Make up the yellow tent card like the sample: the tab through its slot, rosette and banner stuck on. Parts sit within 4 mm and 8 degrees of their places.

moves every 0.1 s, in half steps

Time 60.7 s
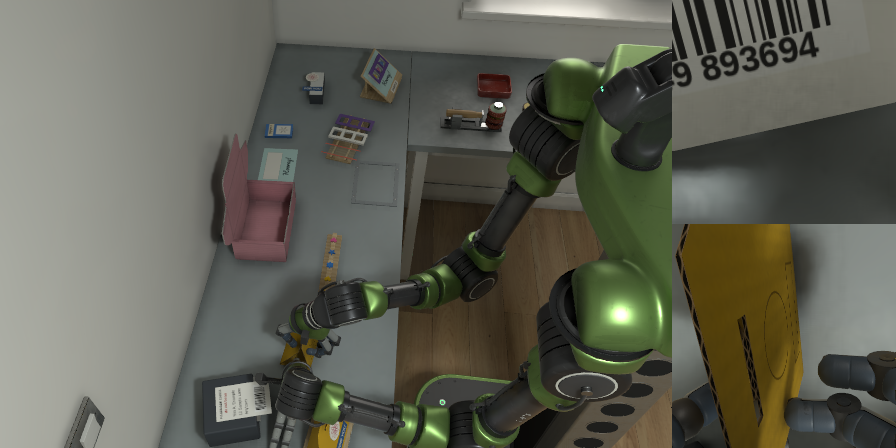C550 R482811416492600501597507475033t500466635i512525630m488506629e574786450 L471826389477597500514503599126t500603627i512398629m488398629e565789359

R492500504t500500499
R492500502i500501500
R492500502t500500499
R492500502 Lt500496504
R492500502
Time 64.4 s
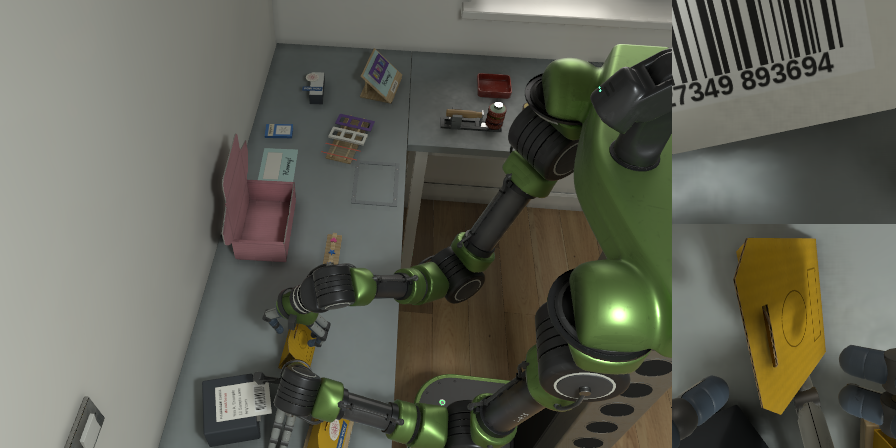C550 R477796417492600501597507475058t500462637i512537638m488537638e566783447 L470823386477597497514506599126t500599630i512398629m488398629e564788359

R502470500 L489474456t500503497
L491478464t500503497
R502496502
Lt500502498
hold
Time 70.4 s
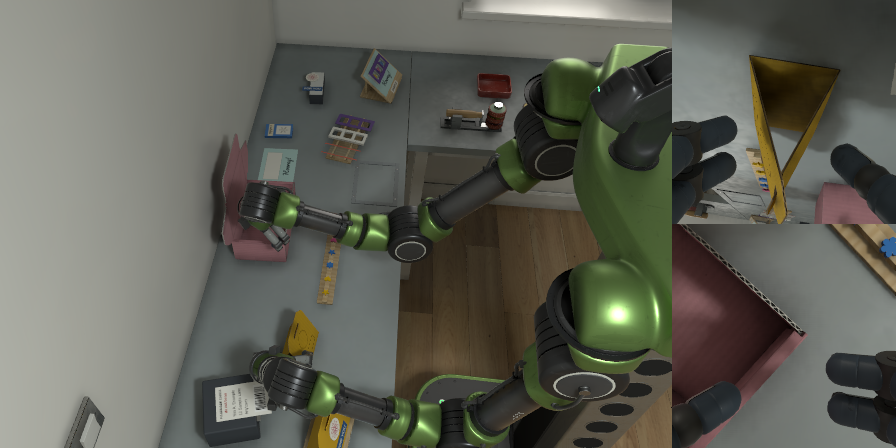C550 R458798486522597513568495427043t500469630i512529631m488529631e541769465 L473805407519578559402509519052t500535645i512466646m488466646e560787359

L508528520t500495500i500505500m500505500
L504512510500500502500t500495500i500505500m500505500
L502502502t500495500i500505500m500505500
Lt500495500i500505500m500505500
Lt500495500i500505500m500505500
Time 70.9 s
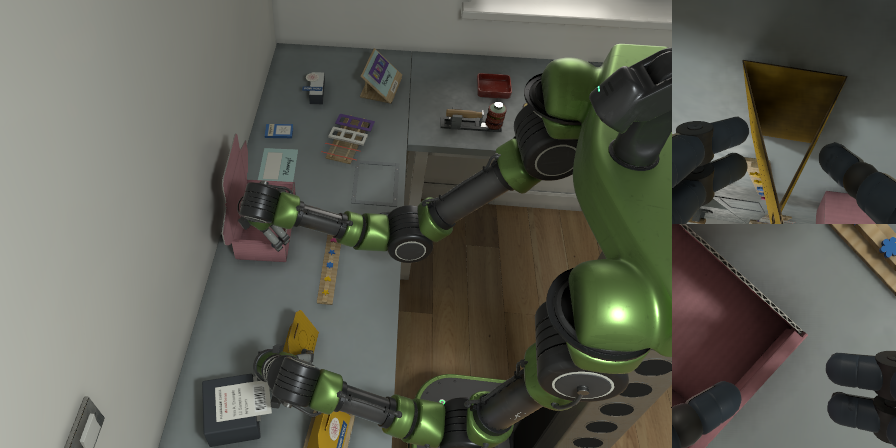C550 R458798486522597513568495427043t500469630i512529631m488529631e541769465 L473809410519579559402508519039t500528645i512472647m488472647e562788360

Lt500495500i500505500m500505500
Lt500495500i500505500m500505500
Lt500495500i500505500m500505500
Lt500495500i500505500m500505500
Lt500500501i500501500m500505500
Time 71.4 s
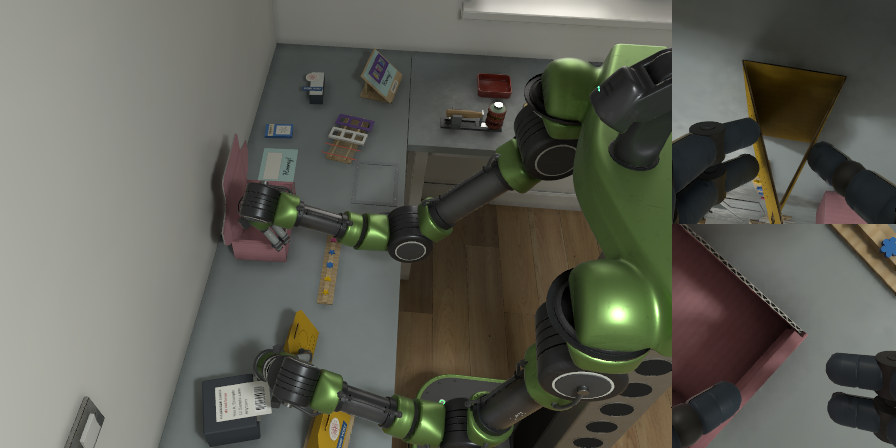C550 R458798486522597513568495427043t500469630i512529631m488529631e541769465 L473809410518579559402508519026t500522646i512478647m488479647e562788360

Lt500501500m500505500
Lm500505500
Lm500505500
Lt500496499i500502499m500501499
Lt500492498i500505499m500502499
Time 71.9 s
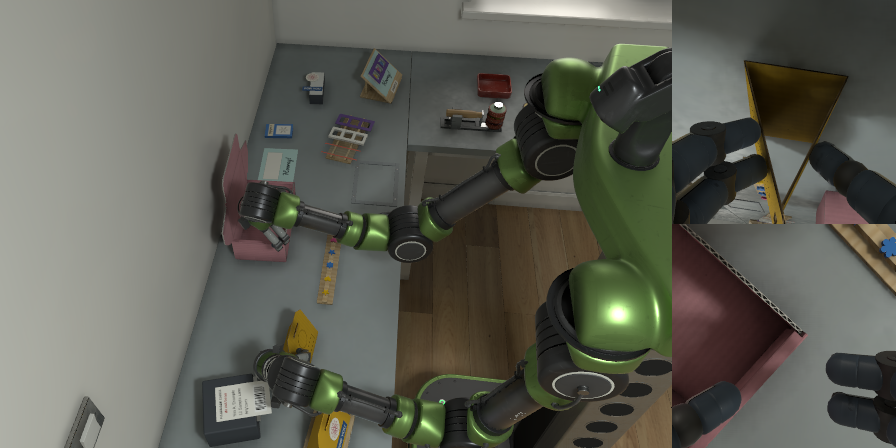C550 R458798486522597513568495427043t500469630i512529631m488529631e541769465 L473809410518579559402508519025t500523646i512478647m488484647e562788360

Lt500490497i500506498m500504498
Lt500491497i500507498m500506498
L502496500t500491497i500508498m500507498
L502478502
L502460508t500491497m500507497
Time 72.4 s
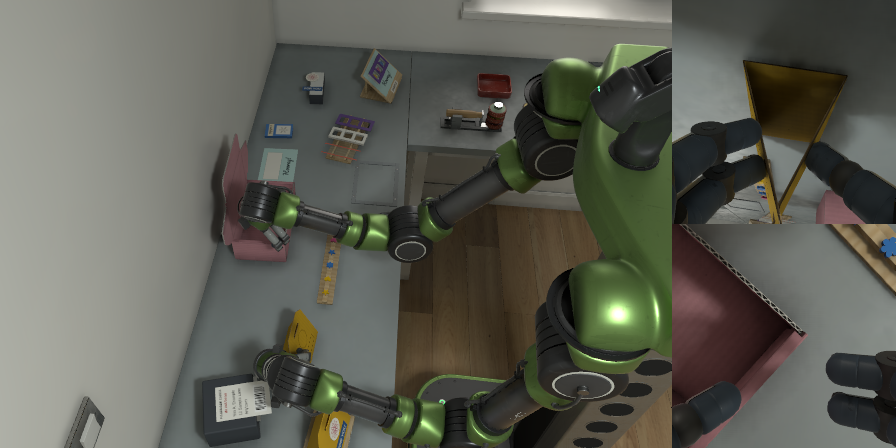C550 R458798486522597513568495427043t500469630i512529631m488529631e541769465 L473808410518579559402508519022t500520645i512479646m488484647e562788360

L503450538502498498500
L504452570506496494500i500509497m500508497
L508458598508494492500t500490497
L507464610510492492500
L508470602510492492500
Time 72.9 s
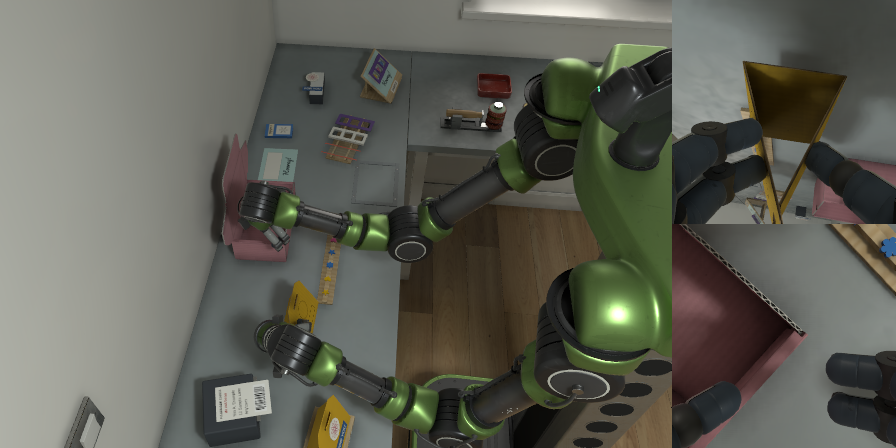C550 R458798486522597513568495427043t500469630i512529631m488529631e541769465 L474798426519575563402512516022t500520645i512479646m488484646e558786364

L506476584510490492500
L505484552i500509497
L505494524504496496500t500489496m500508497
Li500510497m500509497
L502498498
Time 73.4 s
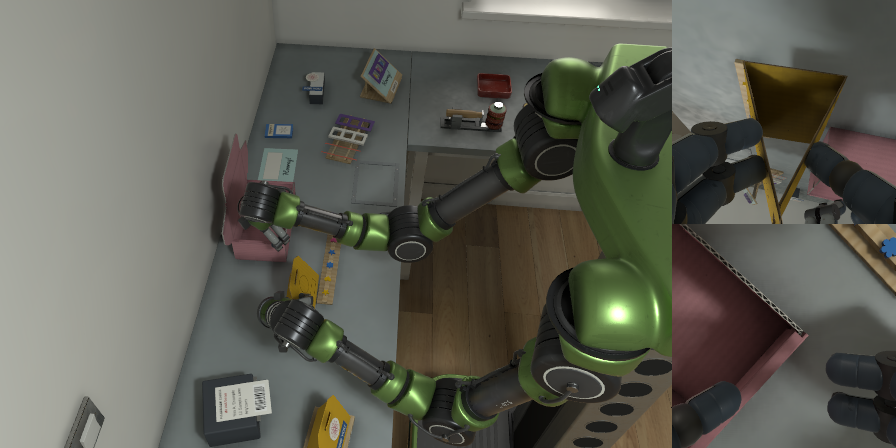C550 R458798486522597513568495427043t500469630i512529631m488529631e541769465 L475795437520572567402515513021t500520645i512479646m488484646e556785368

hold
hold
hold
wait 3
B500497499
B501491498
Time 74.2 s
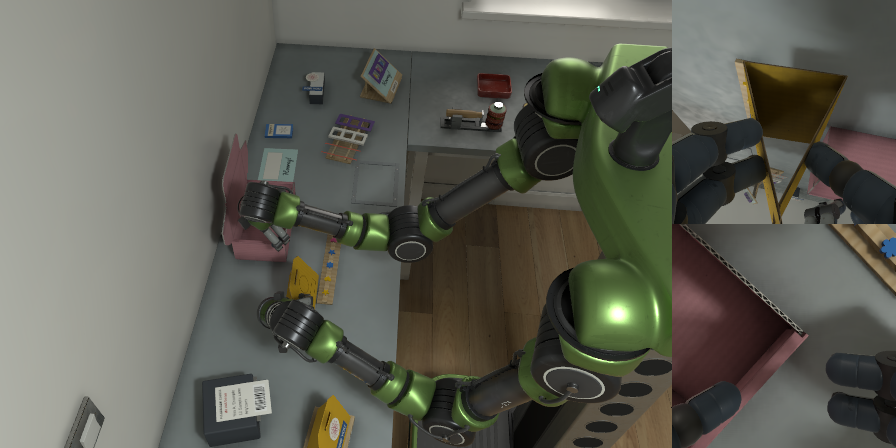C550 R458798486522597513568495427043t500469630i512529631m488529631e541769466 L475795437520571567402515513021t500520645i512479646m488484646e556785368

B502482496
R502500504500500500500 L500500504 B502472494
B502462491
B503454489
B504448488
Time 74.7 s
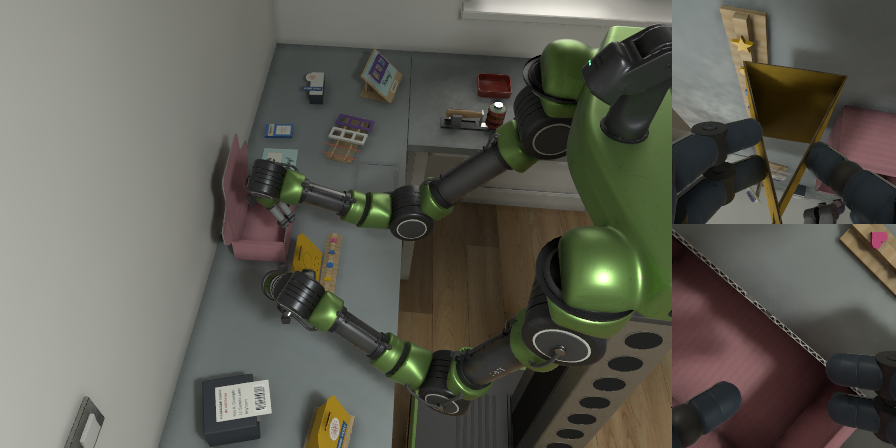C550 R461798507522597513566495425043t500469630i512529631m488529631e543769485 L476795458522571567402515515021t500520645i512479646m488484646e556785387

B504442487
R502500500 L502498500 B504438486
B504435485
B504433485
B505433485
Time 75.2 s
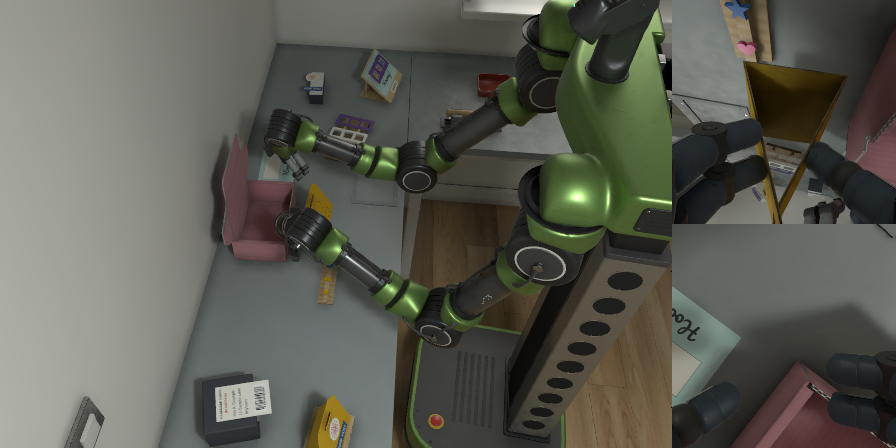C550 R470798550523597512562495422043t500469630i512529631m488529631e550769523 L482795500525571565403515521021t500520645i512479646m488484646e557785425

B505434485
B504437485
B504441486
B504446487
B503453489
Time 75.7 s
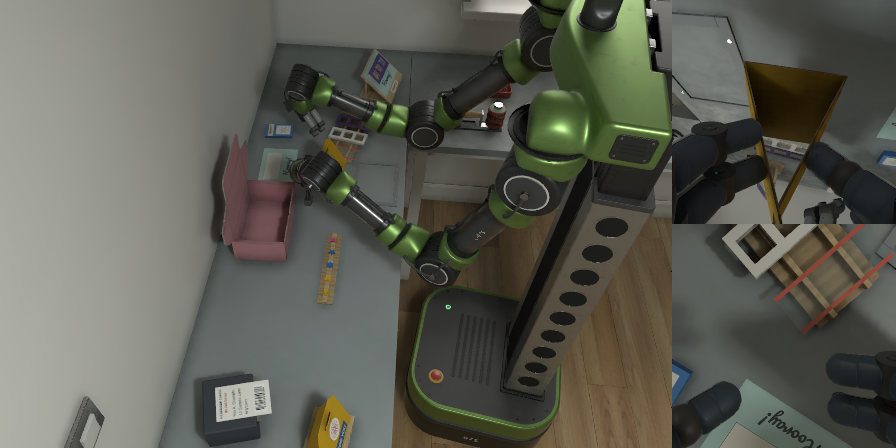C550 R480798593523597510557495418043t500469630i512529631m488529631e559769560 L490795542529572564405515526021t500520645i512479646m488484646e561785462

Li500511497 B502461491
B502469493
B502477495
B501487497
hold
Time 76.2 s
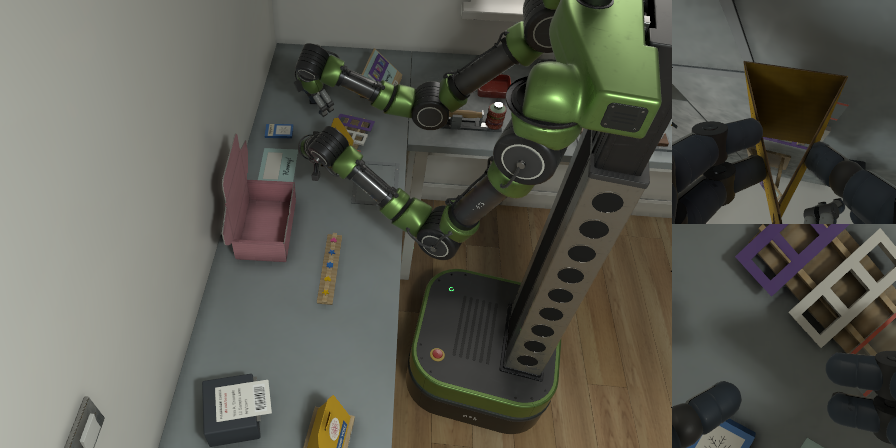C550 R486798611524597510555495417043t500469630i512529631m488529631e564769577 L494795560530572563405515528021t500520645i512479646m488484646e563785478

hold
hold
hold
hold
R500500526500504502500 L488500528503488490500
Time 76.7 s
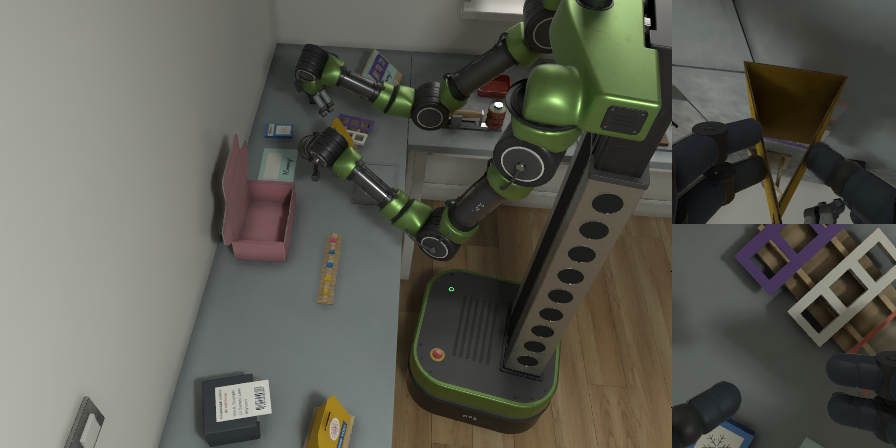C550 R486798611524597510555495417043t500469630i512529631m488529631e564769577 L494795559530571563405515528021t500520645i512479646m488484646e563785478

R495498549501508506500 L473498550505476477500
R490496574499512508500 L462498572507464465500
R490496590499516510500 L459498580508458458500
R489496598500518512500 L461498580510454454500
R492498602500518512500 L464496578510454452500
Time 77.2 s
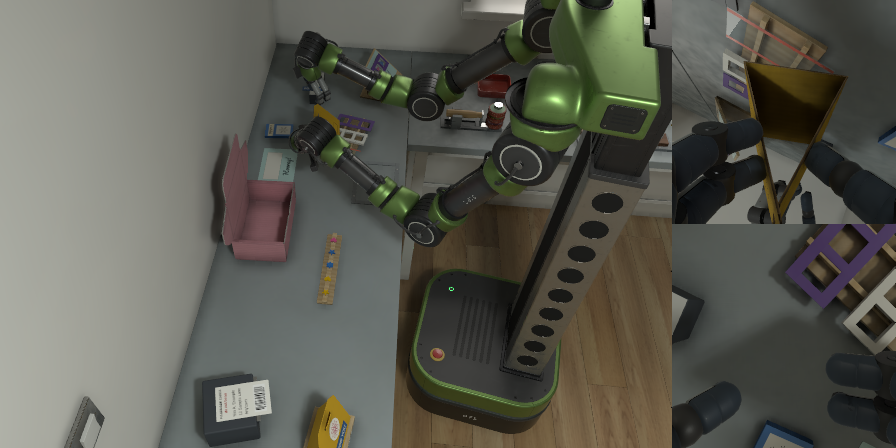C550 R484798627519598508547498412042t500469630i512529631m488529631e562766584 L486795575530560574408539506021t500520645i512479646m488484646e555780486

R492496602500518514500 L468498573510454452500
R492496602500520514500 L471500571510454452500
R490496602500520516500 L473506568508452453500
R490496602498520516500 L475512568507452451500
R490496602498520516500 L477518570507452451500
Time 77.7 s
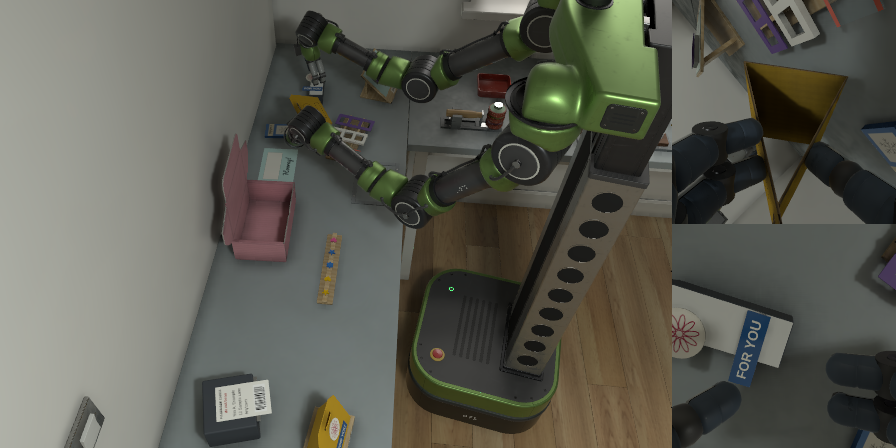C550 R481798650509599504534501406042t500469630i512529631m488529631e559760596 L479796591521545587432570480021t500520645i512479646m488484646e548773495

R492498600498520516500 L479526570508454453500
R493512584498518514500 L485538567508456456500
R496526561500512512500 L490548556507462463500t500489497i500512496m500510497
R498534533501508508500 L495554537505474475500
R502534512 L498550516502486488500
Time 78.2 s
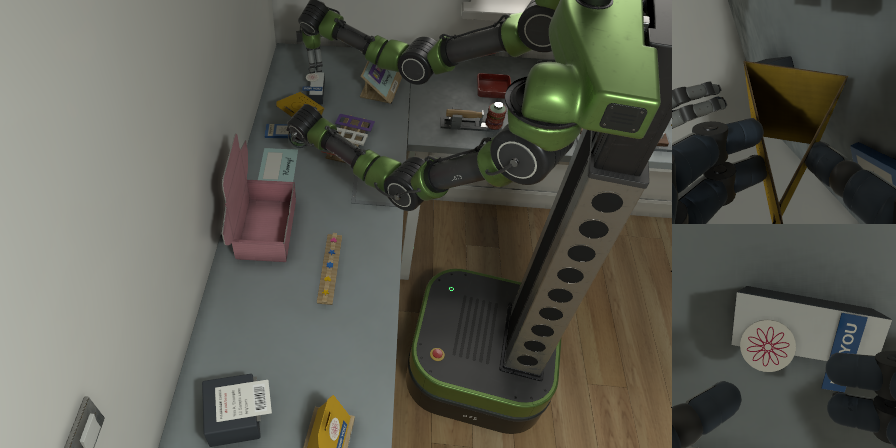C550 R479802667500600502522502403042t500469630i512529631m488529631e558753605 L475805606505536593465588468021t500521645i512480646m488485646e544767502

R502522500 L500534502
L502516498
hold
hold
hold
R502498498
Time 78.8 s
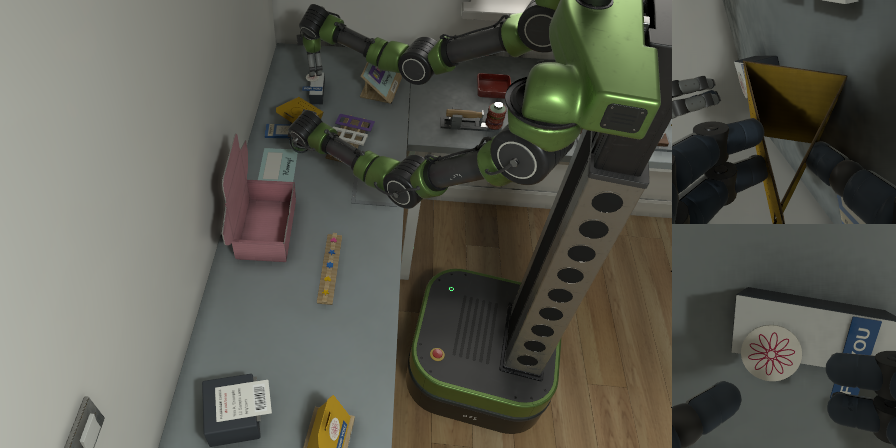C550 R479805668499600503521503402042t500469630i512529631m488529631e558753605 L475810606504535593468589468021t500521645i512480646m488485646e544766503

hold
L501498496
hold
hold
R503516504500498500500 L501498496
R505534509
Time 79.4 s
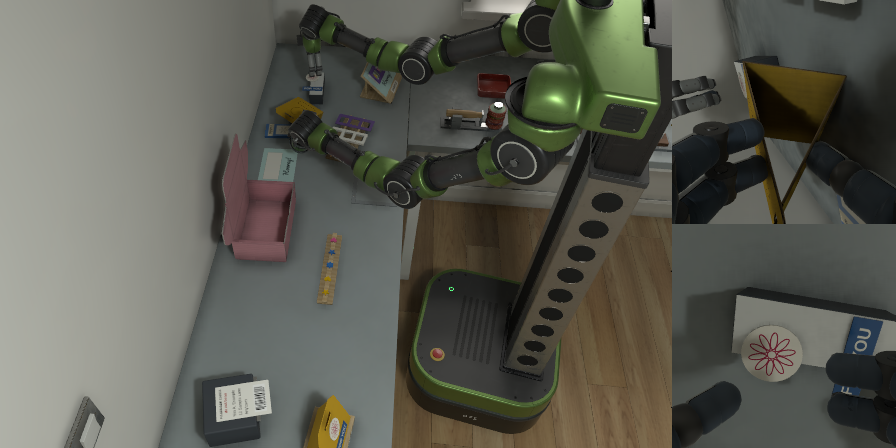C550 R479806668499600503522503402042t500469630i512529631m488529631e558753605 L475810606504535593468589468021t500521645i512480646m488485646e544767503

R505544509500498500500
R505542505
R502534502
R502526498
hold
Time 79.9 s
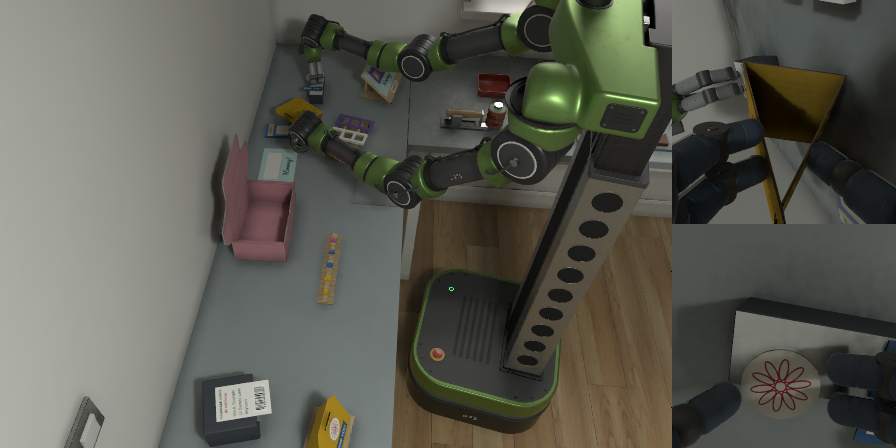C550 R479815670500600503523503403042t500469630i512529631m488529631e558751606 L475810606504535593468589468021t500521645i512480646m488485646e544767503

hold
hold
hold
Rt500505500i500495500m500495500
R502500498
Rt500505500i500495500m500495500
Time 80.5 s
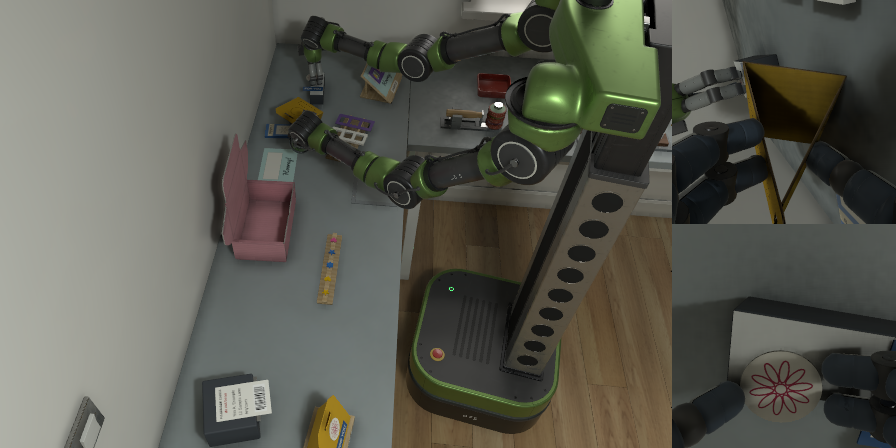C550 R479815670499600503523503403036t500472630i512526630m488526630e558751606 L475810606504535593468589468021t500521645i512480646m488485646e544767503

Rt500505500i500495500m500495500
Rt500505500i500495500m500498500
Rt500505500i500500501m500501500
Rt500501499i500499499m500499499
Rt500503498i500497499m500497499
Ri500496498m500496499
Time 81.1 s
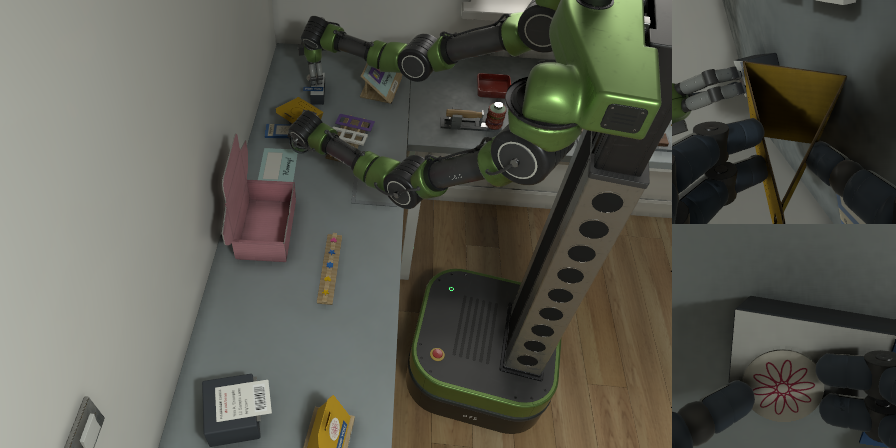C550 R479815670500600503523503403031t500476629i512524631m488525630e558751606 L475810606504535593468589468021t500521645i512480646m488485646e544767503

hold
hold
R502476498
R501456496498502502500
R501450490493518507500
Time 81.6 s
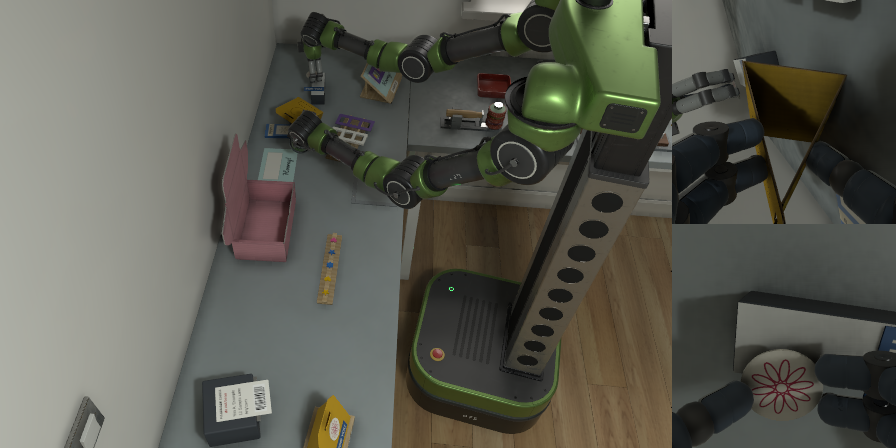C550 R479811669499600502522502402031t500476629i512524630m488524631e558752606 L475810606504535593468589468021t500521645i512480646m488485646e544767503

R500462482485536510500i500497499
R498478474480550513500t500502499m500498499
R496488472478558515500
R494492473478560515500
R494492475478562515500t500503499
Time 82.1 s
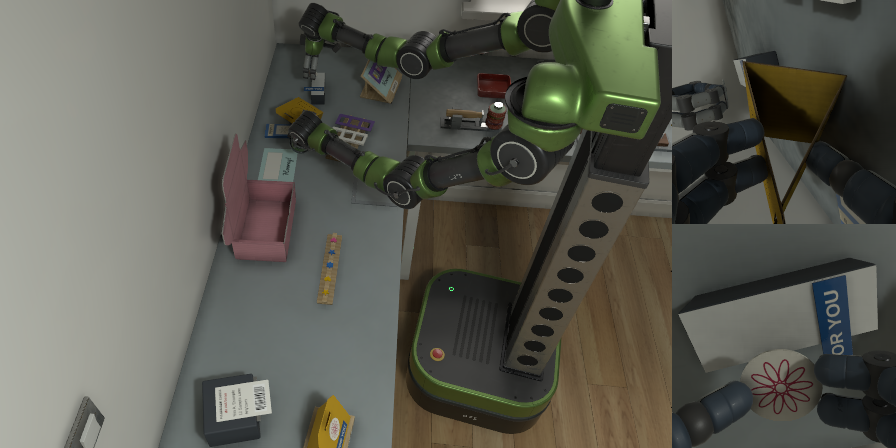C550 R477808664486598490482487402031t500475629i512523630m488524630e557750607 L475810606504535593468589468021t500521645i512480646m488485646e544767503

R495494477480562515500
R495494478480562513500
R493492481482562513500
R492492485482562513500
R492494485481562511500
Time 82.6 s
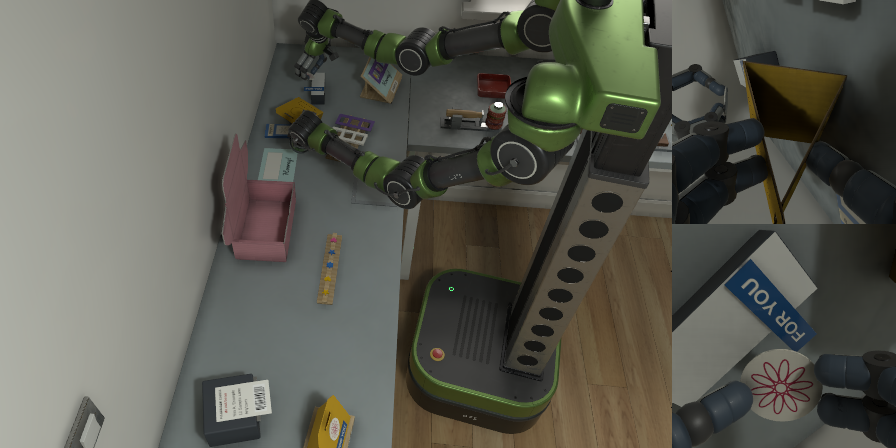C550 R475807660469594486442470425031t500476629i512523630m488524630e556748609 L475810606504535593468589468021t500521645i512480646m488485646e544767503

R494494487479562511500
R494494489479562509500
R495494491481564509500
R495496491481564507500
R494496489481562507500
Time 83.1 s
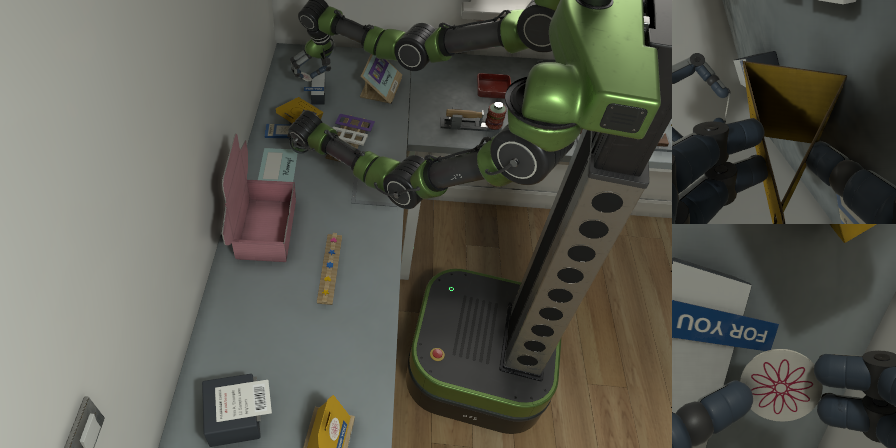C550 R473806658457590490417456466031t500476629i512523630m488524630e556745610 L475810606504535593468589468021t500521645i512480646m488485646e544767503

R495496491478562505500
R497498490478562505500
R497498490478564503500
R496498488478562503500
R496496486476562501500
